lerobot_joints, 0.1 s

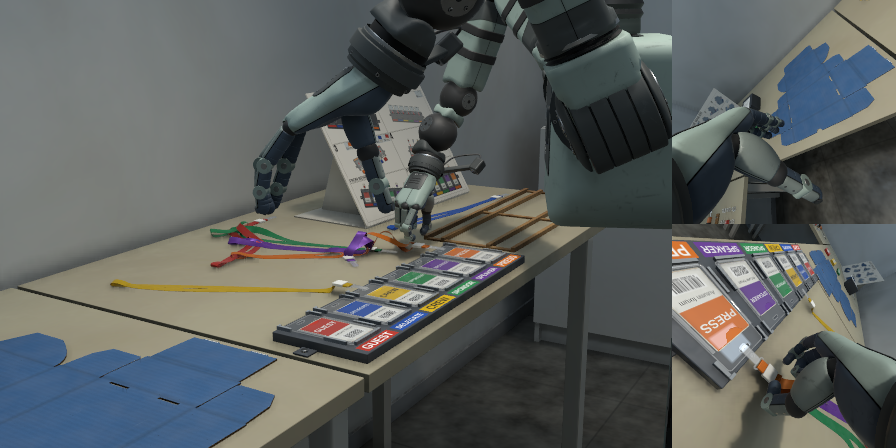R joints 149 43 -31 124 -20 -20 -112, 337 -326 30, 2 -4 -100, 38 93 -3, 16, tips 14 19 91, 14 59 92, 5 37 62, -8 33 55. L joints 155 2 -86 120 -71 -21 -35, 327 456 271, 0 0 -100, -100 0 0, 81, tips 13 10 103, 18 -89 104, 3 -90 105, -11 -90 102. Torso joints 664. Base. Camera 173 1155 427, 20 -95 -24, -98 -20 -2
{"right_j1.pos": 148.9, "right_j2.pos": 42.7, "right_j3.pos": -31.0, "right_j4.pos": 123.6, "right_j5.pos": -20.1, "right_j6.pos": -20.5, "right_j7.pos": -111.5, "right_grip.pos": 20, "right_thumb_x.pos": 14.2, "right_thumb_y.pos": 19.3, "right_thumb_z.pos": 90.9, "right_index_x.pos": 14.1, "right_index_y.pos": 59.1, "right_index_z.pos": 92.0, "right_middle_x.pos": 5.1, "right_middle_y.pos": 36.8, "right_middle_z.pos": 62.3, "right_ring_x.pos": -8.1, "right_ring_y.pos": 33.5, "right_ring_z.pos": 55.0, "left_j1.pos": 154.6, "left_j2.pos": 2.2, "left_j3.pos": -85.8, "left_j4.pos": 120.4, "left_j5.pos": -71.0, "left_j6.pos": -21.0, "left_j7.pos": -35.0, "left_grip.pos": 100, "left_thumb_x.pos": 12.6, "left_thumb_y.pos": 10.3, "left_thumb_z.pos": 103.3, "left_index_x.pos": 17.7, "left_index_y.pos": -89.0, "left_index_z.pos": 104.3, "left_middle_x.pos": 3.3, "left_middle_y.pos": -89.5, "left_middle_z.pos": 105.3, "left_ring_x.pos": -10.6, "left_ring_y.pos": -90.1, "left_ring_z.pos": 102.1, "t1.pos": 663.9, "forward.pos": 0.0, "left.pos": 0.0, "turn_left.pos": 0.0}

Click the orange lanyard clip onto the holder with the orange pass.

{"right_j1.pos": 149.2, "right_j2.pos": 42.6, "right_j3.pos": -31.3, "right_j4.pos": 124.1, "right_j5.pos": -20.1, "right_j6.pos": -20.2, "right_j7.pos": -111.8, "right_grip.pos": 16, "right_thumb_x.pos": 14.2, "right_thumb_y.pos": 23.3, "right_thumb_z.pos": 90.9, "right_index_x.pos": 14.1, "right_index_y.pos": 55.1, "right_index_z.pos": 92.1, "right_middle_x.pos": 5.1, "right_middle_y.pos": 36.8, "right_middle_z.pos": 62.4, "right_ring_x.pos": -8.2, "right_ring_y.pos": 33.4, "right_ring_z.pos": 55.1, "left_j1.pos": 154.6, "left_j2.pos": 2.2, "left_j3.pos": -85.9, "left_j4.pos": 120.4, "left_j5.pos": -71.0, "left_j6.pos": -21.0, "left_j7.pos": -35.1, "left_grip.pos": 100, "left_thumb_x.pos": 12.6, "left_thumb_y.pos": 10.3, "left_thumb_z.pos": 103.3, "left_index_x.pos": 17.7, "left_index_y.pos": -89.0, "left_index_z.pos": 104.3, "left_middle_x.pos": 3.3, "left_middle_y.pos": -89.5, "left_middle_z.pos": 105.3, "left_ring_x.pos": -10.6, "left_ring_y.pos": -90.1, "left_ring_z.pos": 102.1, "t1.pos": 664.0, "forward.pos": -0.1, "left.pos": -0.1, "turn_left.pos": 0.0}
